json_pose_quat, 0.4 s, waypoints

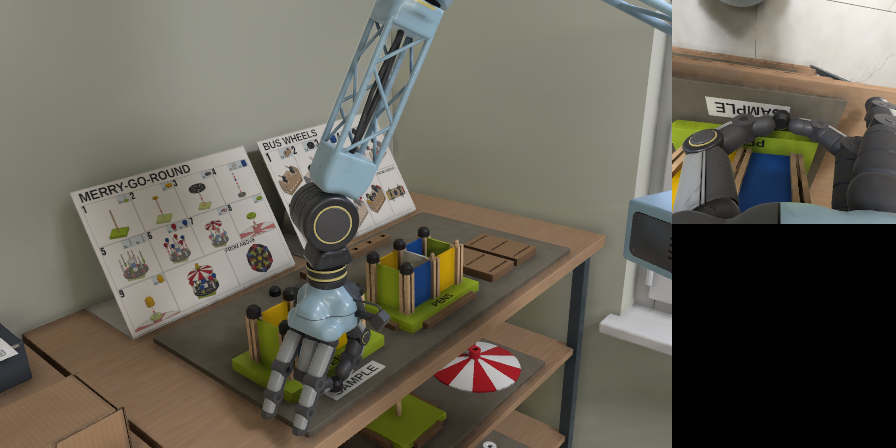R 420 537 36, 1 0 -100, -46 89 0, 16, tips 0 -24 159, 30 110 168, 0 16 160, -30 111 168. Camera -377 849 627, 86 -36 -36, -40 -91 -5
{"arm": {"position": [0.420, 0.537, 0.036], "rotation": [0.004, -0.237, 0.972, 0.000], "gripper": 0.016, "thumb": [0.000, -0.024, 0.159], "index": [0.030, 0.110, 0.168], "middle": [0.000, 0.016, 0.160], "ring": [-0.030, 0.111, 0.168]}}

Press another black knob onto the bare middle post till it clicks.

{"arm": {"position": [0.440, 0.505, 0.116], "rotation": [0.002, -0.264, 0.964, -0.003], "gripper": 0.001, "thumb": [0.000, 0.001, 0.144], "index": [0.030, 0.099, 0.175], "middle": [0.000, -0.017, 0.135], "ring": [-0.030, 0.098, 0.174]}}
